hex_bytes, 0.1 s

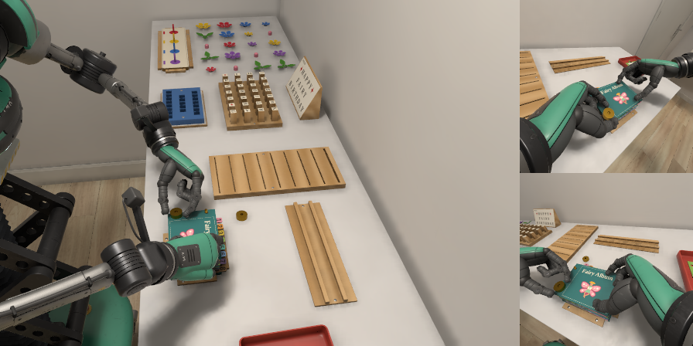R -109 659 606, -15 74 66, 97 0 23, 37, tips 17 11 125, 16 84 125, 6 44 72, -10 41 65, -22 39 58. L -156 660 707, -15 63 -76, -98 -1 19, 15, tips 21 -27 124, 16 -69 124, 6 -44 66, -10 -42 59, -22 -41 53. Base. Camera 719, 1 62 78, 100 -2 0

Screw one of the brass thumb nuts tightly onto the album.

8008008008008008009B3800800800800800800800800800800800800800800800800800800800800800AE48087E38048067E780580080082B800800800800800800800800800
